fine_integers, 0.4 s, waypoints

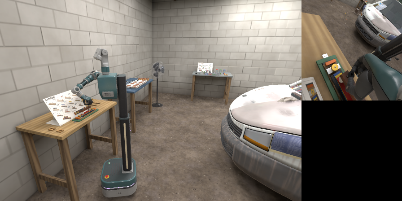R 315 -242 102, 0 -5 -100, -100 -10 1, 6, tips 18 32 106, 18 61 108, 6 46 62, -10 43 56, -22 42 50. Base. Camera -189 1565 768, -11 -94 -33, -99 12 0
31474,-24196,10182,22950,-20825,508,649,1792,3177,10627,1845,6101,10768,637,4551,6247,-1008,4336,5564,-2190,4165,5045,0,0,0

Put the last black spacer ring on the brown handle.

31418,-24168,8713,22956,-20823,511,0,1768,3473,10475,1907,5612,10600,640,4473,6331,-1021,4363,5549,-2150,4166,5040,-49,-68,-4
